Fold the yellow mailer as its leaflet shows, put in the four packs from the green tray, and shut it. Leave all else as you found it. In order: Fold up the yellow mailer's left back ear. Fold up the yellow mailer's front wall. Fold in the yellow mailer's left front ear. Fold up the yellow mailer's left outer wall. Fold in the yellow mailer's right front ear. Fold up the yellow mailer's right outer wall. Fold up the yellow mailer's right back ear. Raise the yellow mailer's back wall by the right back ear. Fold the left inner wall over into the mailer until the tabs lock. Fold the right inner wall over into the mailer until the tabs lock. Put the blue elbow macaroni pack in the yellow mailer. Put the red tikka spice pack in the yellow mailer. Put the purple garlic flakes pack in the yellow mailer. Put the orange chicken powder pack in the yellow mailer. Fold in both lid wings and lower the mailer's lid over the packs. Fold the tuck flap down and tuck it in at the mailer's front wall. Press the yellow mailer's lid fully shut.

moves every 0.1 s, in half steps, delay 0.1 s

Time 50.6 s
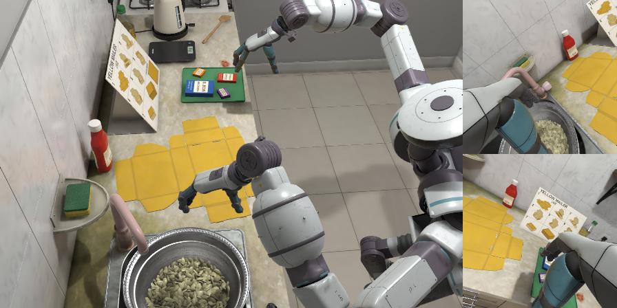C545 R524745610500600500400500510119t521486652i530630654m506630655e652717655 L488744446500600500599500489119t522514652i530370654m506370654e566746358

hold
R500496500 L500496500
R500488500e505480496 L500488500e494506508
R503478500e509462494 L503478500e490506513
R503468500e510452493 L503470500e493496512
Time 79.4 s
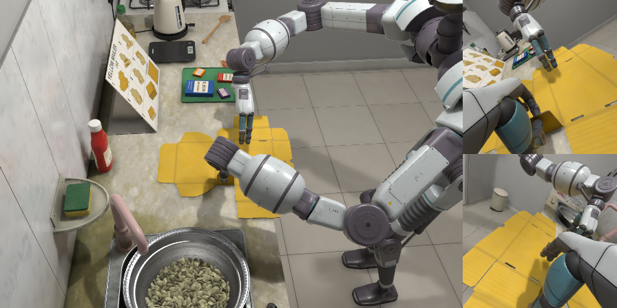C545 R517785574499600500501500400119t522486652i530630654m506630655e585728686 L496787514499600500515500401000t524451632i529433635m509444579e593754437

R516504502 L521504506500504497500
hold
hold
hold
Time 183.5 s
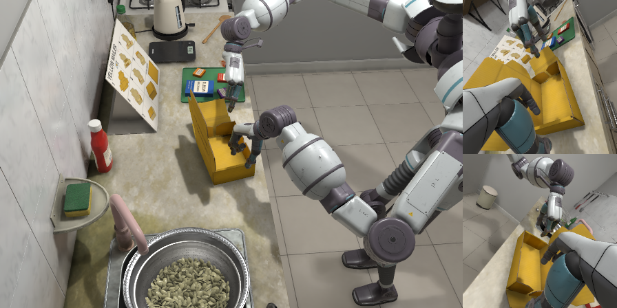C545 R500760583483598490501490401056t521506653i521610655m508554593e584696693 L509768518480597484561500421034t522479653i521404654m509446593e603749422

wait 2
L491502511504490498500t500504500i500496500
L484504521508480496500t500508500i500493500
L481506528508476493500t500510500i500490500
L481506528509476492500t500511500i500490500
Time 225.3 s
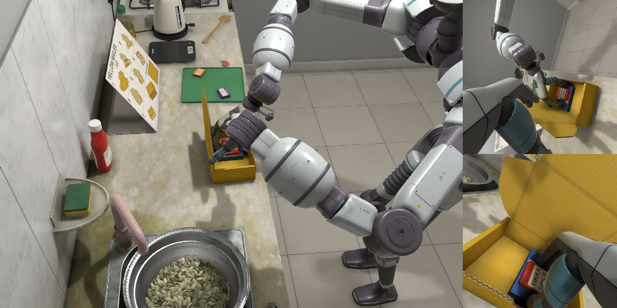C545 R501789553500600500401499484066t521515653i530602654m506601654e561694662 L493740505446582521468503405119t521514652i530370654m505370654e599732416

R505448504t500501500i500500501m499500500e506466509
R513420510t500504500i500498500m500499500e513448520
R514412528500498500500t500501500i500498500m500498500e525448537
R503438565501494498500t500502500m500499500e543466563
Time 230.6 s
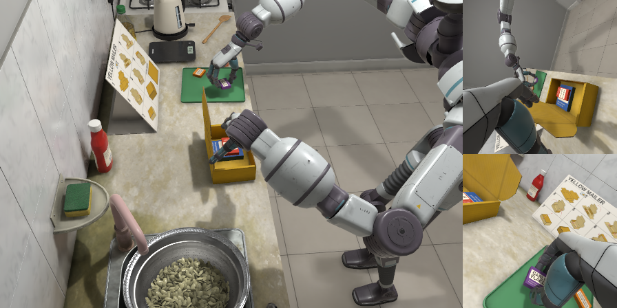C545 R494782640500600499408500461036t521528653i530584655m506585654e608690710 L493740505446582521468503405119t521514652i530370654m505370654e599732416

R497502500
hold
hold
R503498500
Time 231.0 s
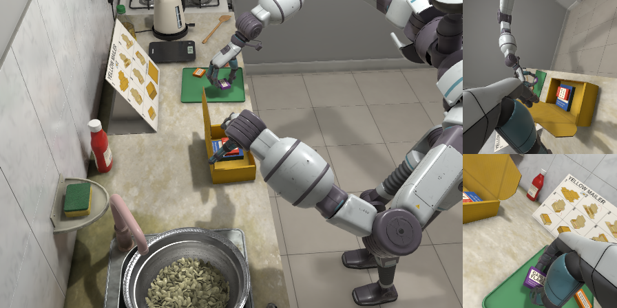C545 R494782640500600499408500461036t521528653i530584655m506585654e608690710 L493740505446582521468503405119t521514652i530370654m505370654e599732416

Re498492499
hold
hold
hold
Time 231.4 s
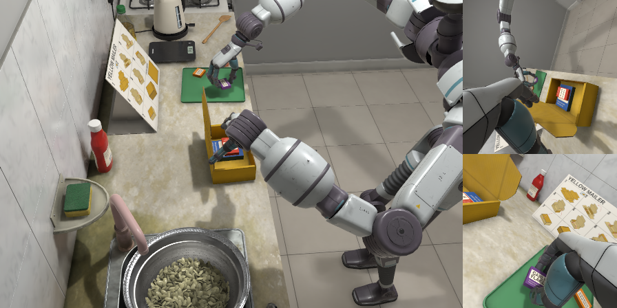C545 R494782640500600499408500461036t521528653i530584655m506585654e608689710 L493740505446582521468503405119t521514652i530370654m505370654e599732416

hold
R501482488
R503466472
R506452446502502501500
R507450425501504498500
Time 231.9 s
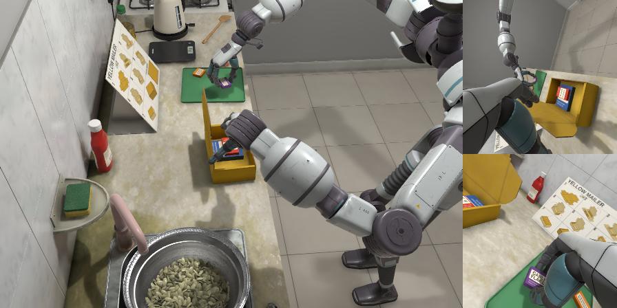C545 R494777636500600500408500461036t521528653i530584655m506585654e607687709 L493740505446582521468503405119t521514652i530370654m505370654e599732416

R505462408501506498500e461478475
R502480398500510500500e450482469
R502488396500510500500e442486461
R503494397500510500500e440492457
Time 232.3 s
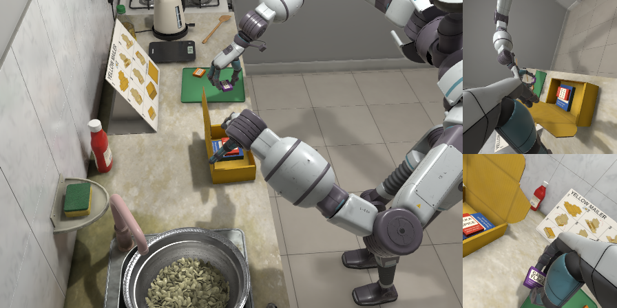C545 R496770615500600500406500466036t521528653i530585655m506585654e597684702 L493741505446582521468503405119t521514652i530370654m505370654e599733416

R500482394499510502500e438486450
R507496395500510500500e436494449
R509494396500508500500e437496444
R509494396500506500500e439494441
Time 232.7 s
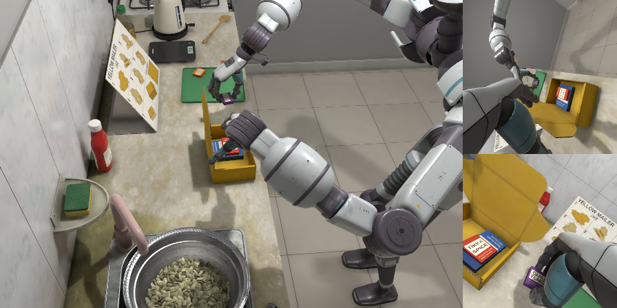C545 R497768592500600500404500474036t521528653i530585655m506585654e583682691 L493741505446582521468503405119t521514652i530370654m505370654e599732416

R512498396500506500500e439496435
R516504397500506500500e440500431
R516502397500506500500e442500428
R515500395499506502500e443498423
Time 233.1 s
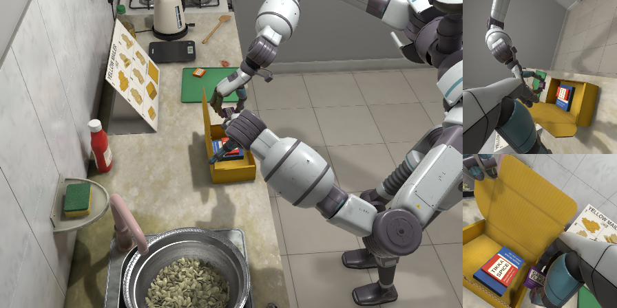C545 R501768570500600500402500478036t521528653i530584655m506585654e570681676 L493741505446582521468503405119t521514652i530370654m505370654e599732416

R515508398500506500500e444504419
R512516406500506500500e450510421
R501534433e463520439
R494560465e476534459
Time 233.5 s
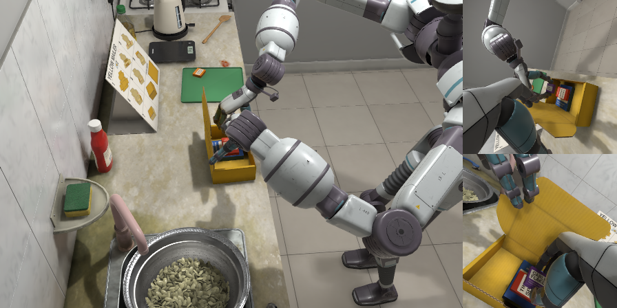C545 R504770548500600500401500483036t522528653i530585655m506585654e560683659 L493740505446582521468503405119t521514652i530370654m505370654e599732416

R490568490e485540476
R488554499499500502500
R494542501
R500528500t501508499i500495499m500497500
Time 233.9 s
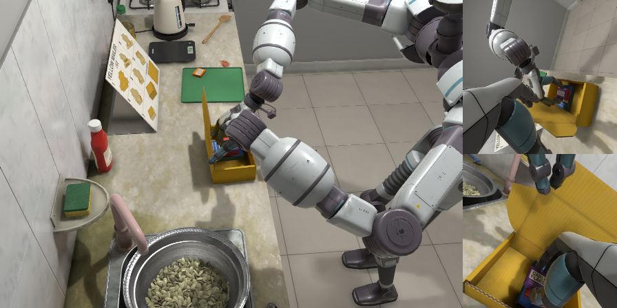C545 R502783546500600500401500483036t521528653i530584655m506585654e558691656 L493740505446582521468503405119t521514652i530370654m505370654e599732416

R500516500t500503500i500498500m500499500
R500508500t500499500i500501500m500501500
hold
R499506502i500501500m500501500
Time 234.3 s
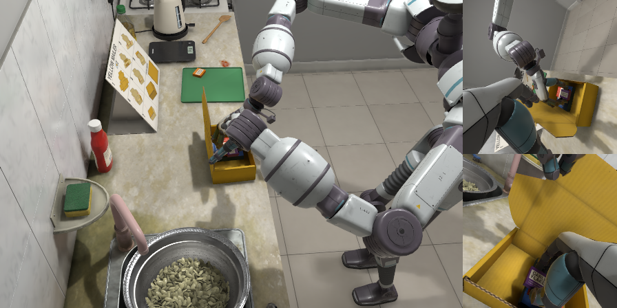C545 R502786545500600500401500483039t521527653i530585655m506586654e558692656 L493740505446582521468503405119t521514652i530370654m505370654e599732416

Rt500499500i500501500m500502500
Rt500497500i500503500m500504500
Rt500494500i500507500m500508501
Rt500495500m500509501
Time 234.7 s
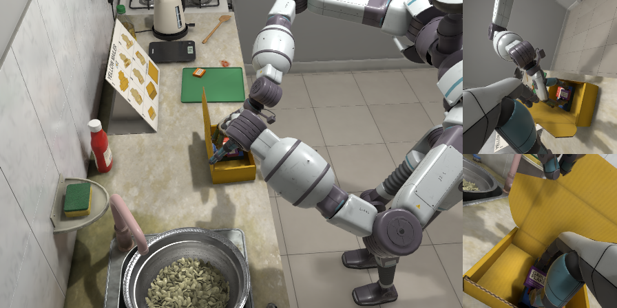C545 R502786545500600500401500483045t521524653i530589655m506588653e558692656 L493740505446582521468503405119t521514652i530370654m505370654e599732416

Rt500499500m500509501
Rm500504501
Rt500502500m500499500
R502496501m500497500
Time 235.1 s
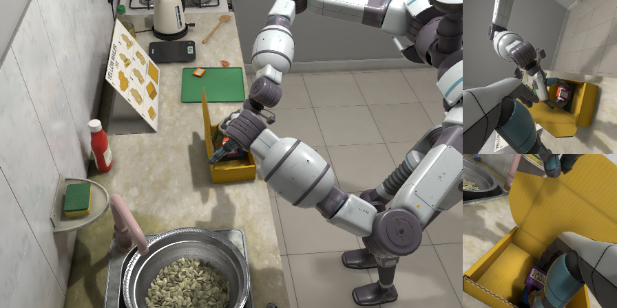C545 R502787546500600500401500483052t521522653i530593655m506595655e558692656 L493740505446582521468503405119t521514652i530370654m505370654e599732416

R502486501
R503470500e502478501
R506450505e507466510
R513428520500496500500e518456529
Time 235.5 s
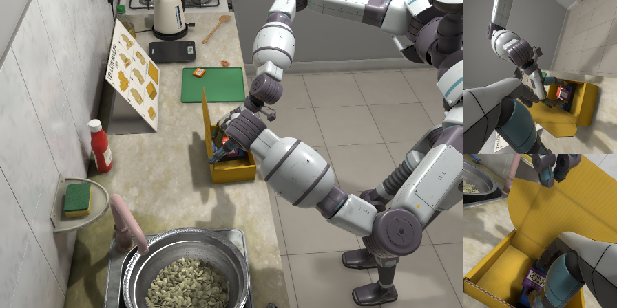C545 R502780546500600500401500483050t521523653i530593655m506593655e559688657 L493740505446582521468503405119t521514652i530370654m505370654e599732416

R513428543501488498500t500497500i500502500m500503500e531456552
R502456577501478498500t500494500i500506500m500506500e549472581
R491486604498472499500t500492500i500508500m500508500e564490597
R487500616498470499500e571496598
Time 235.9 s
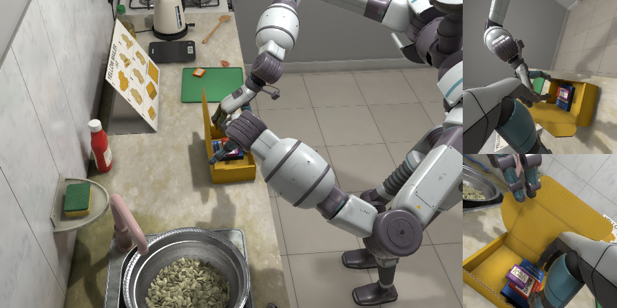C545 R503770561500600500405500469060t521518653i530599655m506599655e568682673 L493740504446582521468503405119t521514652i530370654m505370654e599732416

R485502615500468500500e571496588
R486500610500468500500e568494575
R484502609500470497500e563496563
R477502609500472497500e557498554
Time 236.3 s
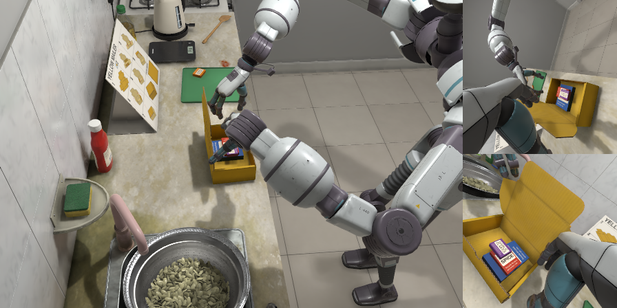C545 R499770585500600500415500447066t521515653i530601655m506601655e583681690 L493740505446582521468503405119t521514652i530370654m505370654e599732416

R472504609500476500500e550506546
R467506608500478500500e540512536
R464506606501480498500e532516527
R461502604500480500500e523524520
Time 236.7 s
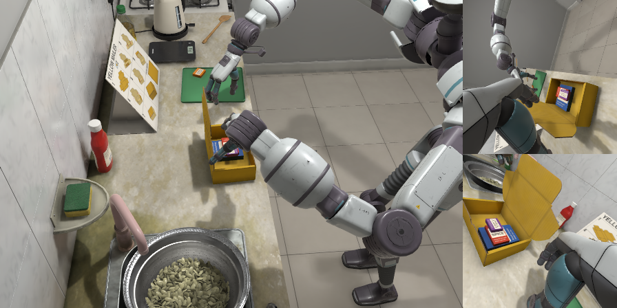C545 R491771609500600500425500434066t521515653i530601655m506601655e592683699 L493740505446582521468503405119t521514652i530370654m505370654e599732416

R464508603500480500500e518528516
R464510603500480500500e511530511
R461502604500480500500e508524506
R463506605501480498500
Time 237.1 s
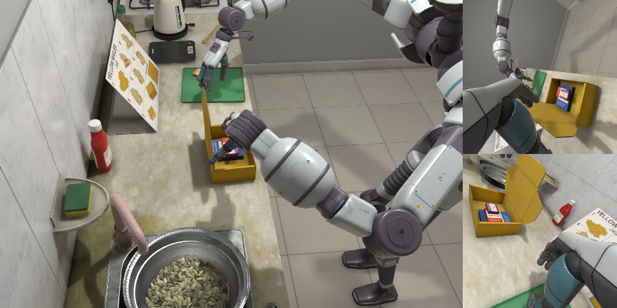C545 R483772631500600499436499423066t521515653i530601655m506601655e595689702 L493740505446582521468503405119t521514652i530370654m505370654e599732416

R464508603503480500500
R462508602502480501500
R461506604502480501500e473520479
R462506602503480500500e462516471
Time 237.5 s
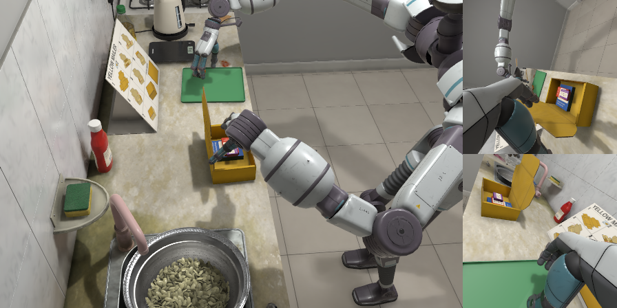C545 R474774654500600499449499414066t521515653i530601655m506601655e592696699 L493740505446582521468503405119t521514652i530370654m505370654e599732416

R463508600503482500500e454520462
R467522593501484498500e447528451
R471530574503486500500
R484548538503492500500
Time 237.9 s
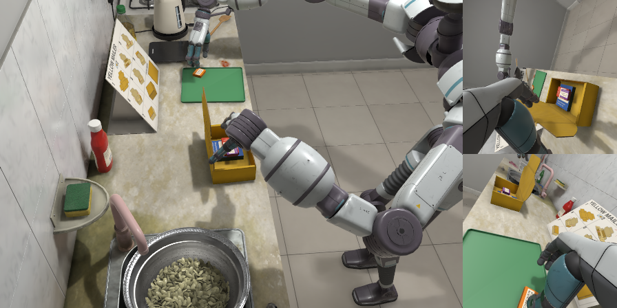C545 R467778674500600499460499408066t521515653i530601655m506601655e581701689 L493740505446582521468503405119t521514652i530370654m505370654e599732416

R494544508
R498522499
hold
hold
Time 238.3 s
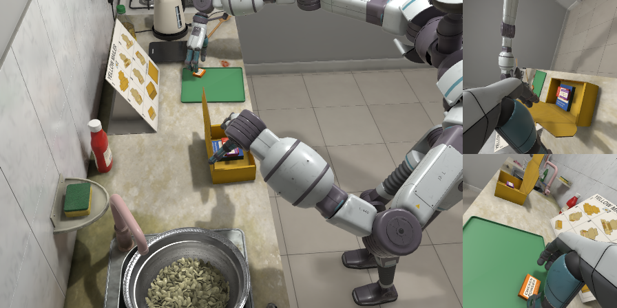C545 R466783675500600499461499408066t521515653i530601655m506601655e579705686 L493740505446582521468503405119t521514652i530370654m505370654e599732416

R501502498
R500510500
R500528500
R498540499
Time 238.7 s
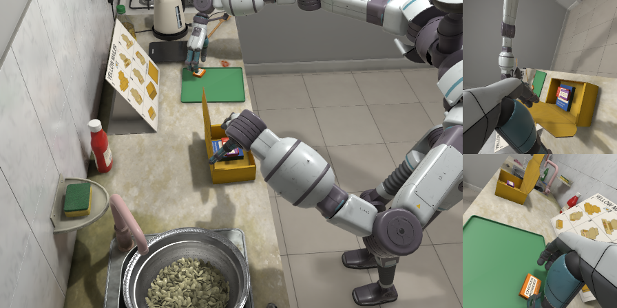C545 R466786675500600500461500408066t521515653i530601655m506601655e579706686 L493740505446582521468503405119t521514652i530370654m505370654e599732416

R497540498
R496530495
R496518489
R497512488t500505500i500497500m500497500e495498496
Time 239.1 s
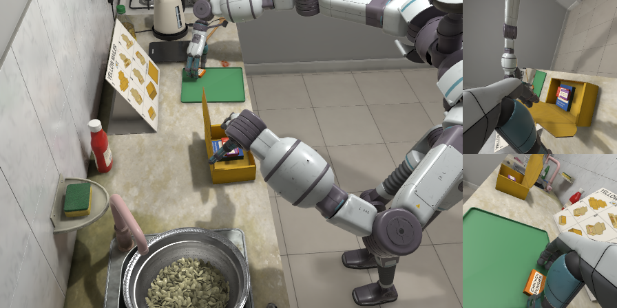C545 R465793674500600500461500408066t521515653i530601655m506601655e577710684 L493740505446582521468503405119t521514652i530370654m505370654e599732416

R498506493t500507500i500495500m500495500
R498504499t500502500m500495500
R500504500i500495500m500495500
R500506500i500494500m500495500
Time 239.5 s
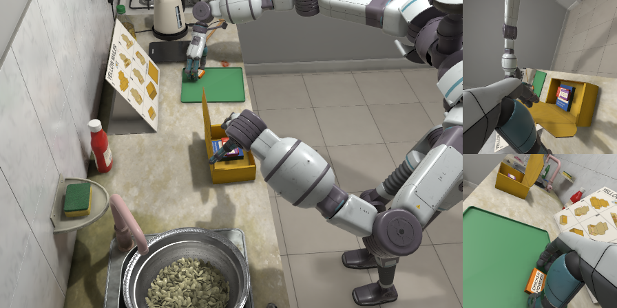C545 R465794673500600500461500408058t521518653i530596655m506596655e577710683 L493740505446582521468503405119t521514652i530370654m505370654e599732416

Ri500494500m500495500
R500502500i500494500m500495500
Ri500494500m500495500
R500504500i500494500m500495500
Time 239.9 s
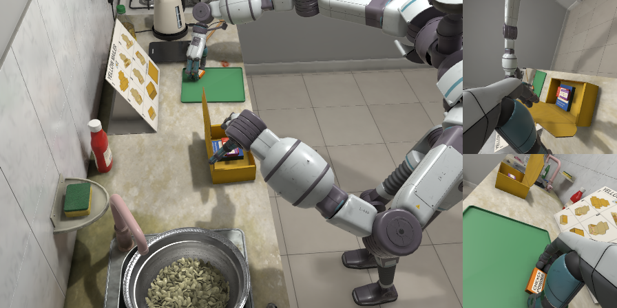C545 R465794673500600500461500408051t521517653i530589655m506589655e577710683 L493740505446582521468503405119t521514652i530370654m505370654e599732416

Ri500493500m500495500
R499506502i500493500m500495500
R500508503t500503500i500497499m500499500
R500500503t501509499i500496498m500500499
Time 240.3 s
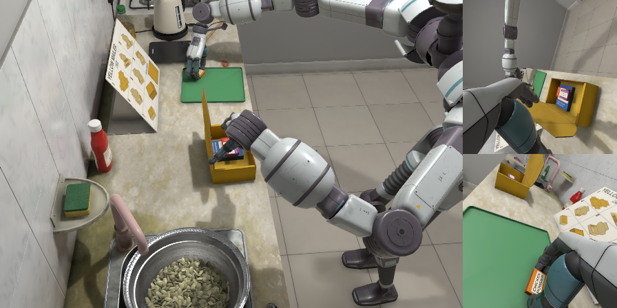C545 R465794673500600499461499408049t521516653i530584655m506585655e577710683 L493740504446582521468503405119t521514652i530370654m505370654e599732416

R500476503t501513499i500494498m500499499
R499450502t501514499i499493499m500497499
R500436500t501512499i499492498
R503448500t501512499i500491498m500495499
